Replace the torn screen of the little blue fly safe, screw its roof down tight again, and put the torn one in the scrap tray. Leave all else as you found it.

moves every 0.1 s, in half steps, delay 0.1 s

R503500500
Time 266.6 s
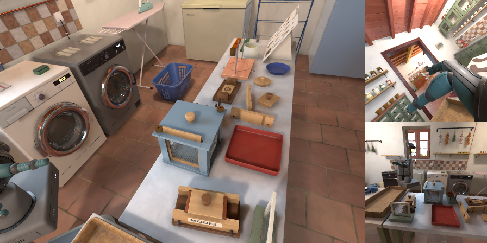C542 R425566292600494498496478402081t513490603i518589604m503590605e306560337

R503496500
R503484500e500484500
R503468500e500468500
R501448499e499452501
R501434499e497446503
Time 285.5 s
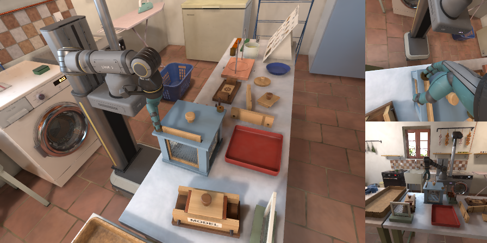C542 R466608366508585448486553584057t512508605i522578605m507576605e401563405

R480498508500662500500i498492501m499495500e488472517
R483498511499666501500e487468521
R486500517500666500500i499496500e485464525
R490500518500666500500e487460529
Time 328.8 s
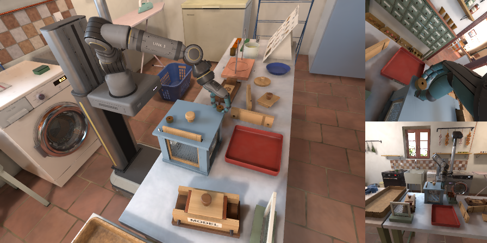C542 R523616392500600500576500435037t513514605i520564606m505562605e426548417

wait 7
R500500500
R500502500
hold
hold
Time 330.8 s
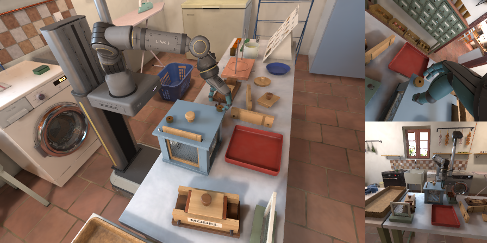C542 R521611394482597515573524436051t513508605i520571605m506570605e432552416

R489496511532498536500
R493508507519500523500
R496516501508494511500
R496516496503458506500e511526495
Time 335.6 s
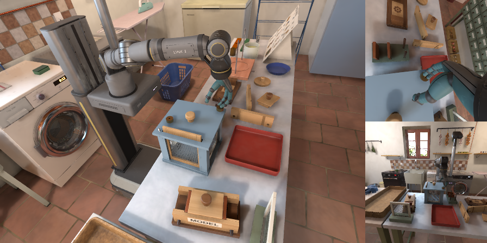C542 R518609392451586483581552528052t513507605i519571606m505572606e448567417

R496492507500586503500i500506499m500499500e486488494
R498496516499634501500i500502500m500497500e473478490
R500498520499656499500i501497500e468472487
R505498520500664500500i501494500m500497500e475470497
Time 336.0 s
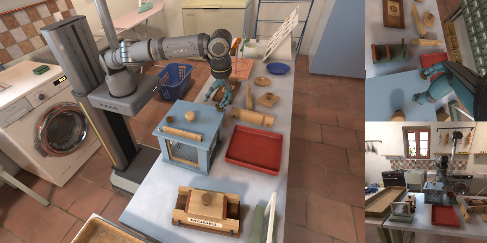C542 R517608392447584495584554508056t513507605i519578605m505573606e448566417

R510500519500666500500i501494500e482470504
R512498516500668500500e489474508
R517500512499668499500i500498500e496474513
R518500507499666499500e503480514
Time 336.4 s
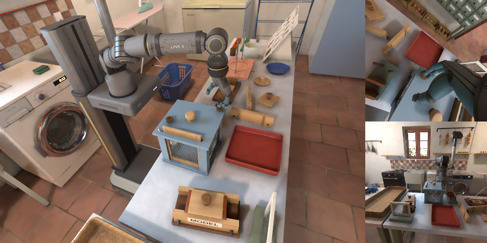C542 R519608397462584538559554440051t513507605i520572605m505571606e445561417

R521500505499666499500e510484519
R521498499500666500500e519492520
R521500496500666500500e525500523
R520500489500666500500e529506522
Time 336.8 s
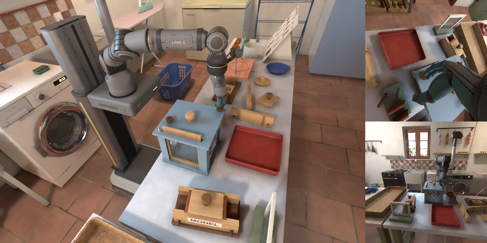C542 R523608399505585553491553416051t513507605i520571605m505571606e445559419

R517500486499666501500e531514523
R513498482499666501500e535518525
R509500480499658501500e535524522
R504500485500618500500
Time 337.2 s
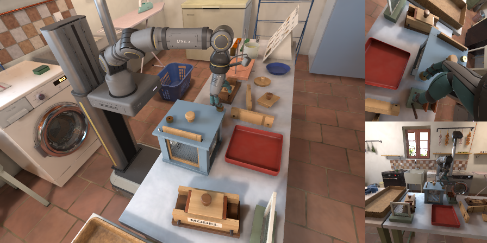C542 R527608396544585529428553454051t513507605i520571605m505571606e450560423

hold
R500500497500528500500
hold
hold
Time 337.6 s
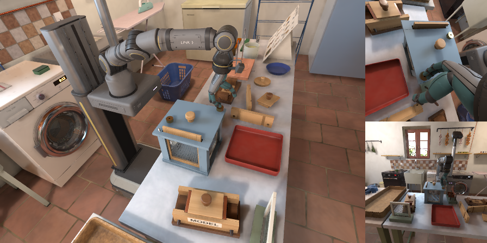C542 R528608393553585504415553495051t513507605i520571605m505571606e454563425

hold
R499512499
R500524500500492500500
R497524506500452500500
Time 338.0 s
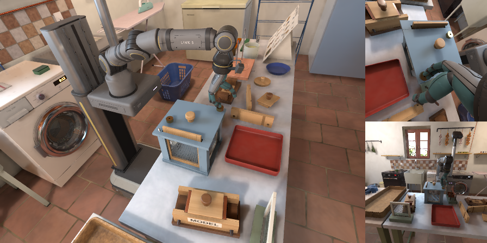C542 R528608393552585503415553496051t513507605i520571605m505571606e454563425

R497516511500402500500
R496514515500362500500m500502500e468484478
R493512518501340499500i501504501m500504500e465486475
R488512517503334500500i501506501m500505500e464492474
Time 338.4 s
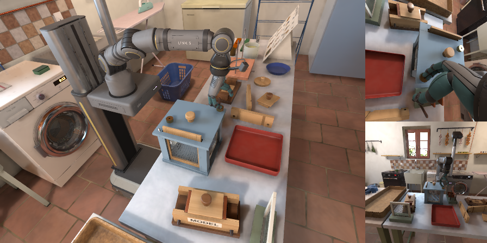C542 R527610395545585526426552457047t513507605i520566605m505567605e451561423

R486510517503332500500i501507501m500506501e468496475
R483512511503332500500i500508500m500506500e472502474
R480512508503332500500i500509500m500506500e475508474
R477512502504332501500i499509500m500506500e482516476
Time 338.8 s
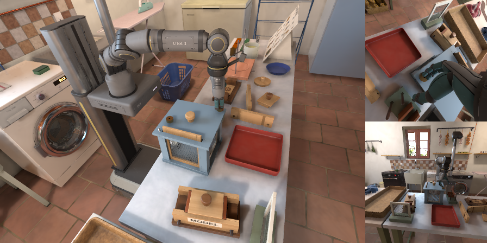C542 R523609398508585551487552416048t513508605i521567605m506569605e446559420

R477512497503332503500i499509500e489522477
R479514493503332503500i499509500m500505501e496528479
R482514487503332503500
R483514483501332504500i499508500
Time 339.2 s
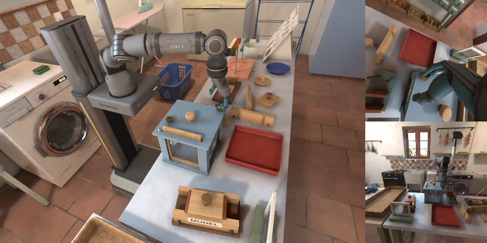C542 R519609397465586538558552437051t513508605i521570605m505572605e444561417

R488516479501332504500m500503501
R493516479501332504500
R498514477503340506500i499507501m500502501
R499502482500382506500
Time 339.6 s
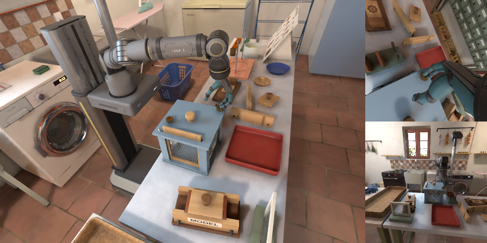C542 R518609393449586496586551505051t513508605i520571605m505572605e446565416

R497490489500438506500m501502501
R496488499500520506500m501501501e504502504
R494492508500588503500m501499500e486490491
R497496517500634503500i500502500m500497500
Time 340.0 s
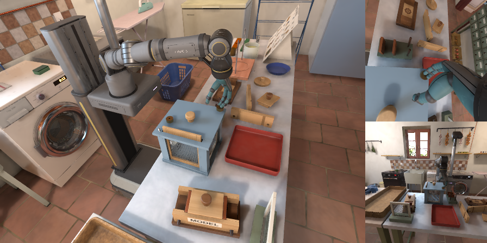C542 R517608391450585482580553529055t513508605i519576606m505574606e449567418

R500498520500656500500i500495500m500497499
R505498520500664500500i501494500
R510500519500666500500e480470503
R512500516500666500500e487474507
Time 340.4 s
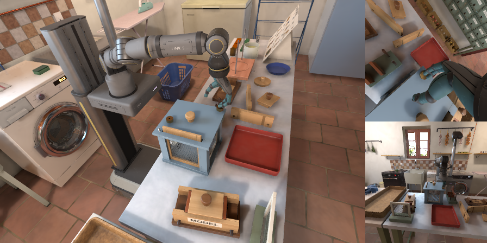C542 R518607395452584523576554463052t513507605i520572606m506570605e446564416

R515500513499666499500e494478508
R518500507499666499500
R521498505499666499500
R521498499500666500500
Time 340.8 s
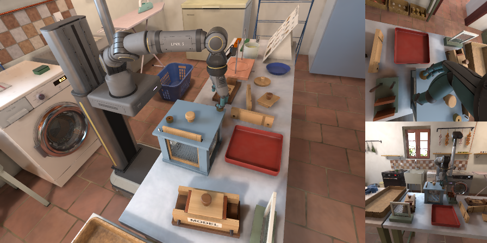C542 R521608398488585552519553417051t513507605i520571606m506570605e444560418

R523498495500668500500
R520500489500668500500e529508519
R516500485497668500500e531514517
R513500482499666501500
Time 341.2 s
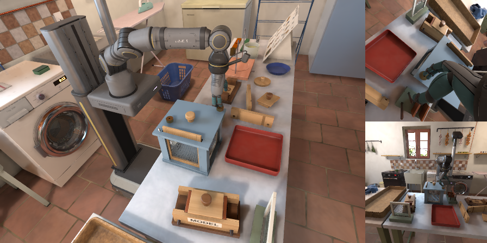C542 R526607397533585542447553434051t513507605i520571606m506570605e448559422

R509502480499658501500
R506512486500616500500
R502524493500560500500
R497524503500478500500
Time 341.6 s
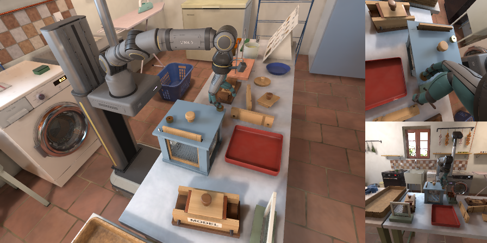C542 R528608394552585507416553490051t513507605i520571606m506570605e453562424

R494518511500410500500
R496516515500362500500i500503500e466484477
R494512520501340499500e464486474
R490512518503334500500i500506500m500504501e465494473
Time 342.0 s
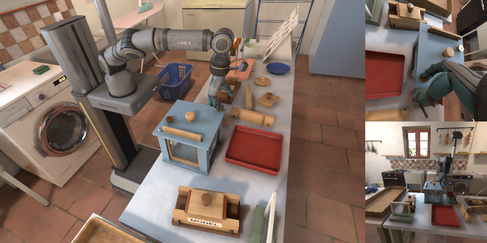C542 R527610395545585526426552457047t513507605i520566605m506567605e451561423

R486510517503332500500i500508500e469498474
R483512514503330500500i499508500m500505501e472504474
R479512510503330500500i499509500m499506501e475506474
R477512502503330503500e482514476
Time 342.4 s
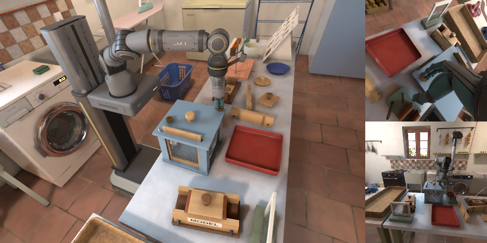C542 R524609398508585551487552416048t513508605i521568605m506568605e446559420

R477512497503330503500i498508501m499506501e486522477
R478514491503332503500e496528479
R479514487503332503500i498507501e502532482
R482516481501332504500m500504500
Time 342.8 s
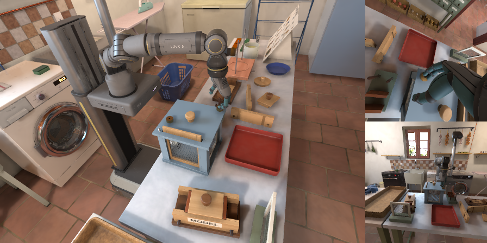C542 R520609397465586538558552437051t513508605i520570605m505571606e444561417

R486516477501330504500i499507500
R490516476500330506500m501503500
R495514474500340506500
R497502480500382506500
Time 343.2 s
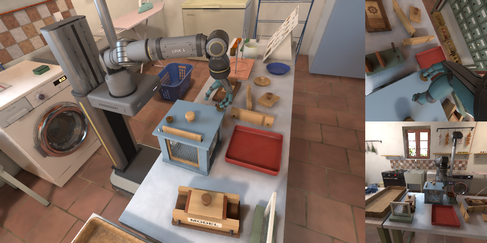C542 R518609393449586497586551505051t513508605i519570605m505572605e446565416

R497490486500438506500i500507500
R494488497500518506500m501502500
R494490506499586504500m501499500e486488494
R497494517500634503500i500501500m500497500e475480488
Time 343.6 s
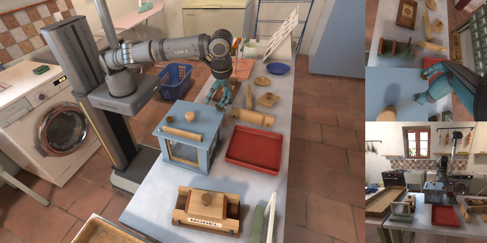C542 R517608391450585482580553529055t513508605i519576605m506574605e450568418

R500498520500656500500i501496500e469476488
R505500520500664500500i501494500e473472495
R510500519499666499500e479470501
R514500514500666500500i500497500e489472508
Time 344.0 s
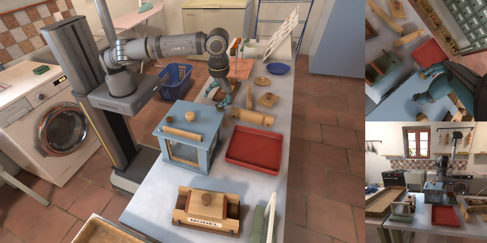C542 R518607395452584524576554463052t513507605i520572605m506571605e446564416

R517500512499666499500e496476513
R520500509500666500500e504480518
R521498505499666499500e510486519
R521500499500666500500e517492520
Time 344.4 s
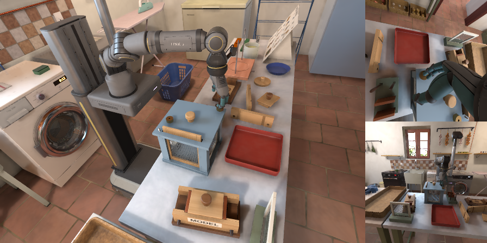C542 R521608398488585552519553418051t513507605i520571605m505571605e444560418

R520498495499666499500e522496520
R519500490500668500500e529504522
R517500486499668501500e534512523
R513500482500666500500e538518522
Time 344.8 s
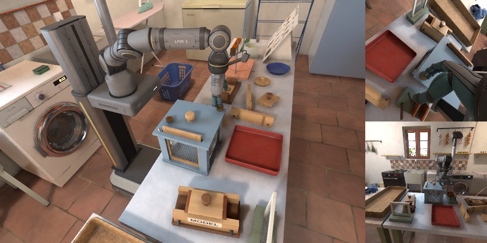C542 R526607397533585542447553434051t513507605i520571605m505571605e447559421

R509500480499658501500e538524522
R504498485499616501500
R502498493499568501500
R500500497500528500500
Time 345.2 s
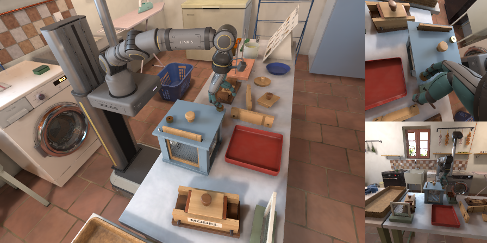C542 R528607394552585507416553490051t513507605i520571605m505571605e453562424

hold
hold
hold
R500512500
R500524500500492500500
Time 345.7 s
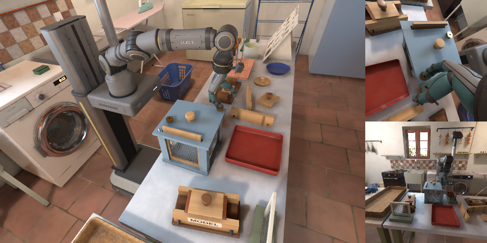C542 R528607393553585503415553496051t513507605i520571605m505571605e454563425

R497524506500450500500
R496516510500402500500
R496514515500362500500i500503500e468484478
R493512518501342499500e465488473
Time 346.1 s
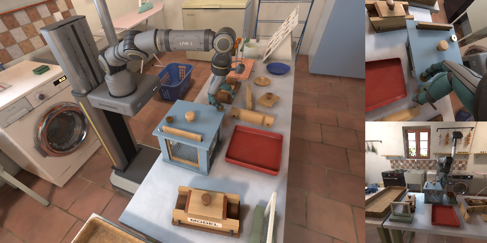C542 R528609394551585512417552480048t513507605i520567605m505568605e452562423

R488512517503334500500i500506501m500504501
R484510515503332500500i500507501m500506501
R481510512501332501500i500508501
R480512508501332501500i500509501m500507501e476508476
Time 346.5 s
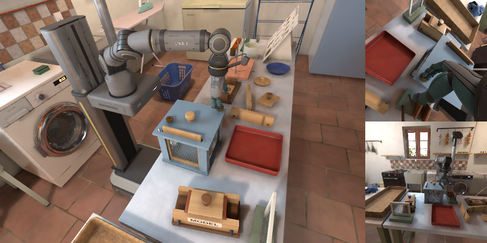C542 R525609397525585546460552425047t513508605i520566605m505567605e447560420

R477512502503332503500i499509501e483518474
R477514497503332503500i499509500m500506500e489526474
R478514491504332504500i499509500e496528479
R480516486504332504500e504532485
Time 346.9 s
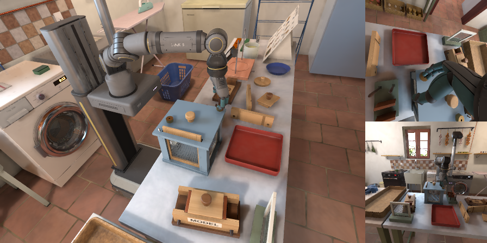C542 R521609398480586547534551421050t513508605i521569606m506571605e444561417

R483516483504332504500i499509500e513534490
R488516479501332504500e518538493
R492516477501332504500i499509500m500503501
R496514476500340506500
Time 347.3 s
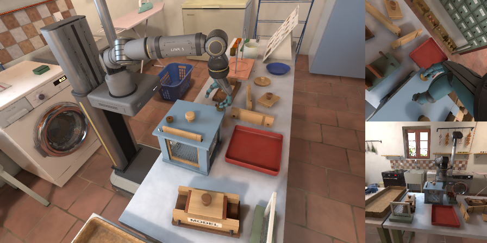C542 R518609395450586514582551477051t513508605i520570605m505572605e445565415

R497502480500382506500m500502501
R499490487500438506500
R496488499501520504500i499508499m501501501
R497492508501588504500m500498500
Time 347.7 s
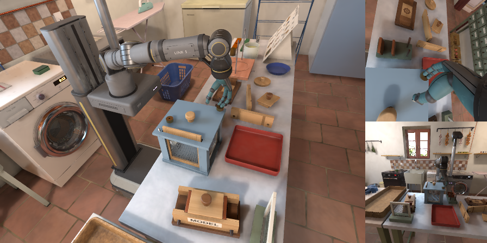C542 R518608391453585478578552535053t513508605i520573606m505574606e449568417

R497496517500636503500i500501499m500497499e475478491
R500498520499656501500i501495500m500497499e470474490
R505500520500664500500i501493501e472472494
R510498519499666499500e477470500
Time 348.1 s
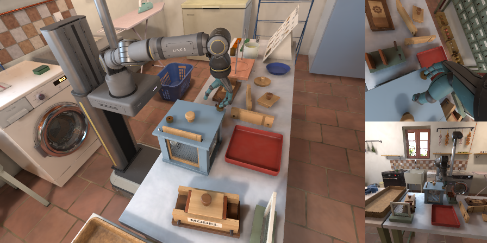C542 R517607394447584507584554489054t513507605i519577605m505571605e447565416

R512500516499666499500e487474507
R515500513500666500500e494476511
R520500509500666500500e504484516
R521500505500666500500
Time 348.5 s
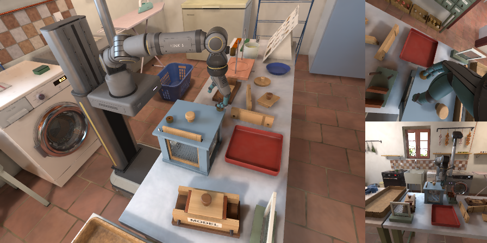C542 R519607398471585545545553428051t513507605i520571606m505571605e444561417

R521500499499666499500
R520500495499666499500
R520498489499668499500
R517498486500668500500e534514520
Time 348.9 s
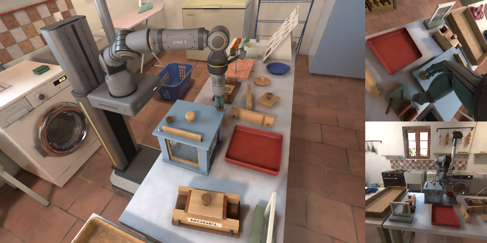C542 R524607398517585550472553420051t513507605i520571606m505571605e446559420

R513500482500666500500e536522518
R510502482499658501500
R504514485499616501500
R502524493499560501500
